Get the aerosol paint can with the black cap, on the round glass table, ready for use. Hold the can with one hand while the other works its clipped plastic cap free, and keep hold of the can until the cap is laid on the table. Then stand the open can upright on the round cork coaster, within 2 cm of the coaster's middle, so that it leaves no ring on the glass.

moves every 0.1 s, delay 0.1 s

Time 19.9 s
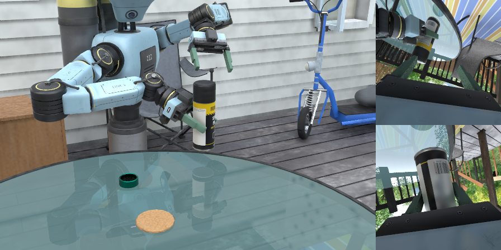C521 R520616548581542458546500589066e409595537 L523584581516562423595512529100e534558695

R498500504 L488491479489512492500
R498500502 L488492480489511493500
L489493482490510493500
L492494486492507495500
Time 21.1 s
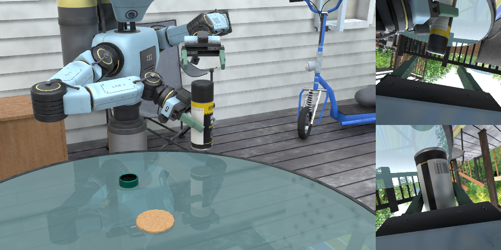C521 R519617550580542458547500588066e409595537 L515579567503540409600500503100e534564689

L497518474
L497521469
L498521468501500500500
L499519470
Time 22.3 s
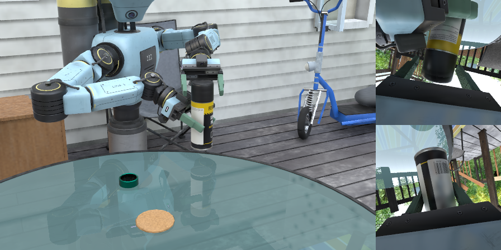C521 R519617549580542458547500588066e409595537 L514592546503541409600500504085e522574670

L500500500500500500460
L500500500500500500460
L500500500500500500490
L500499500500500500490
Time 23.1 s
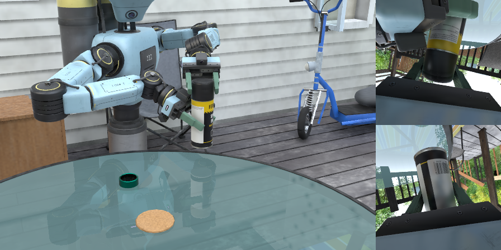C521 R519615549581541458547500589066e409595537 L514591546503542409600500504064e521573670

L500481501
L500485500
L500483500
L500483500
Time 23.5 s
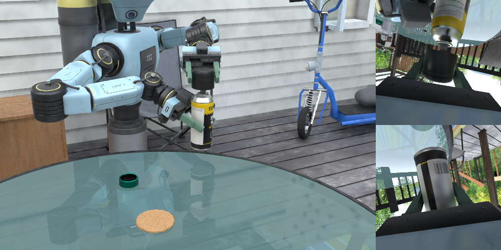C521 R519617550580542458547500588066e409595537 L514582546503541409600500504065e520570670

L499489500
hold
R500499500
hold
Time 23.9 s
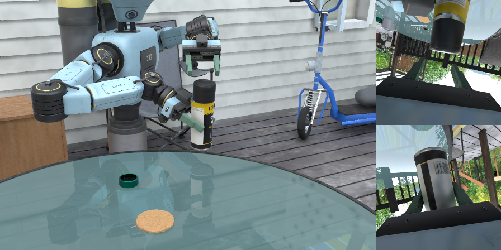C521 R519617550580542458547500588066e409595537 L514578546503541409600500504065e519567669

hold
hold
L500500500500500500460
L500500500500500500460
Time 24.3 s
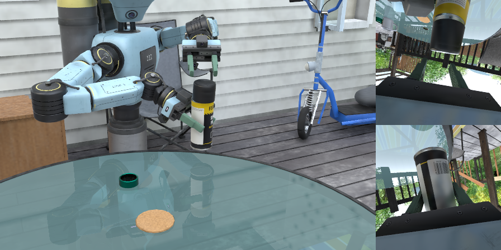C521 R519617549580542458547500588066e409595537 L514578546503541409600500504054e519567669

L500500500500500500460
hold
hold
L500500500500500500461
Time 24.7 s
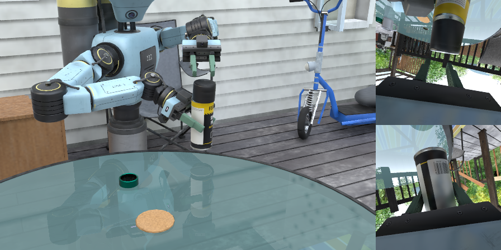C521 R519617549580542458547500588066e409595537 L514578546503541409600500504032e519568669

hold
hold
L500500500500500500540
L500500501500500500540
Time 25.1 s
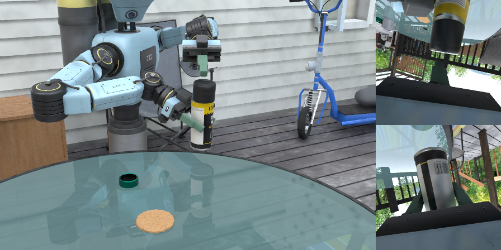C521 R519617549580542458547500588066e409595537 L514578546503541409600500504000e519568669

L500500501500500500540
L500500500500500500540
L500500500500500500540
L500500500500500500540
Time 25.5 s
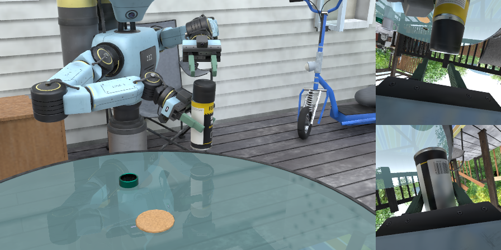C521 R519617549580542458547500588066e409595537 L514578546503541409600500504056e519568669

L500499500500500500536
hold
hold
hold
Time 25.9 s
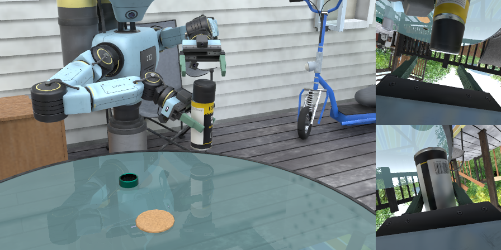C521 R519617549580542458547500588066e409595537 L514578546503541409600500504100e519568669

hold
L500506501
L500514501
L501522502499500500500
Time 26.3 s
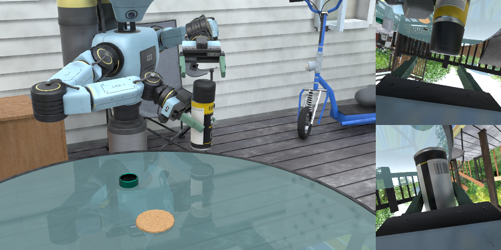C521 R519617550580542458547500588066e409595537 L514580546503541409600500504100e519568670

L501526502
L502524502
L501519501500501500500
L500512501
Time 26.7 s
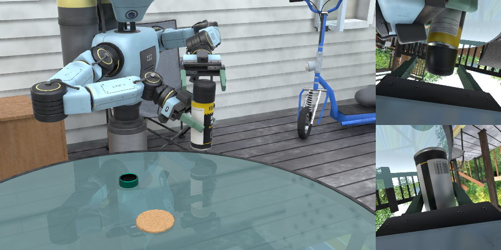C521 R519617549580542458547500588066e409595537 L515590547503541409600500504100e522572671

L500505501
hold
L500500500500500500460
L500500500500500500460
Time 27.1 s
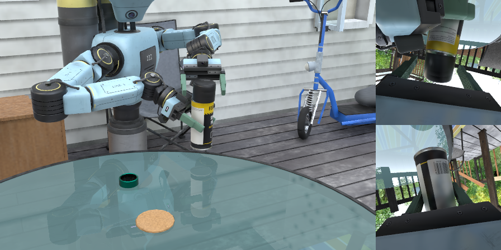C521 R519617549580542458547500588066e409595537 L514592547503541409600500503097e523574671

L500500500500500500460
L500500500500500500460
L500500500500500500490
L500500500500500500490
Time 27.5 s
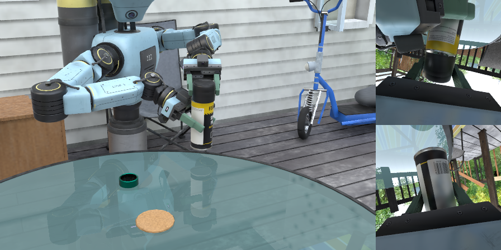C521 R519617549580542458547500588066e409595537 L515592547502540409600500503064e523574671

L500499500500500500490
L500495500
L500490500
L500487500
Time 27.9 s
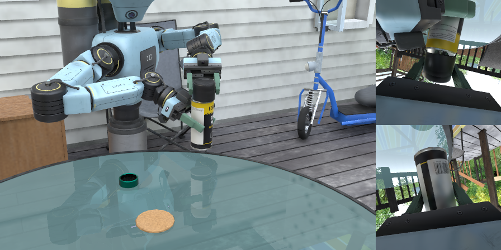C521 R519617549580542458547500588066e409595537 L515591547502541409600500503064e523573671

L499486500
L499485501
L500484501
L501482500
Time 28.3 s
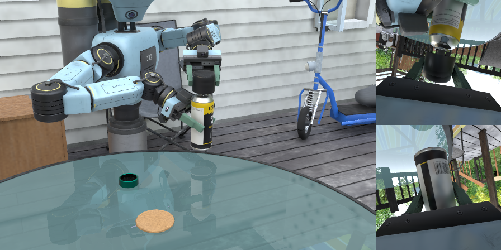C521 R519617550580542458547500588066e409595537 L514585547502541409600500503064e522571671

L500481500
L499487500
L500494500
hold
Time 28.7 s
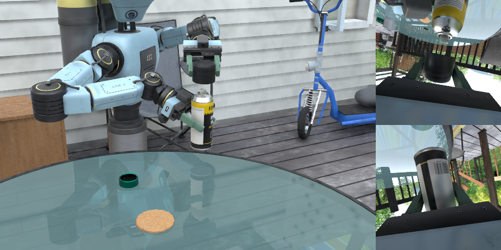C521 R519617550580542458547500588066e409595537 L514578547502541409600500503064e521568671

hold
R496499490500503500500
R492500478500505500500
R488500466500507500500
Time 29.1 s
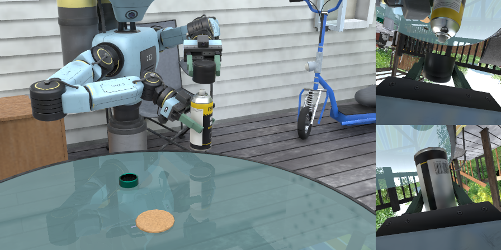C521 R518617547579542455549500587066e409595537 L515578547502540409600500503064e521567671

R484500456500509500500 L500501500
R482500450500510500500 L498509500
R481500448500510500500 L496519500499501500500
R482500448500510500500e487485506 L494530500498502500500
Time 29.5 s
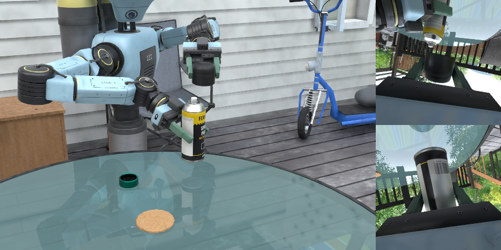C521 R511617527572542446560500580066e400584539 L514581547502540409600500503064e521568671

R481500448500511500500e490490505 L492540500497502500500
R481500448500511500500e493494503 L491546500497502500500
R481499449499511500500e496495502 L491547501497503500500
R481499449499511500500 L490549501497503500500
